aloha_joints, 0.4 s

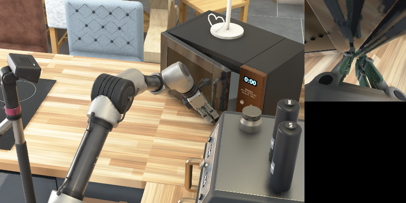R joints -75 45 76 -42 44 78, 635 634 91, 53 23 -81, 40 -92 1, 13. Camera 721 -1000 1249, -16 81 -56, 98 19 0
[-1.304, 0.783, 1.322, -0.736, 0.761, 1.363, 0.12]

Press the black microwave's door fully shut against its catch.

[-1.261, 0.873, 1.140, -0.631, 0.731, 1.112, 0.00]
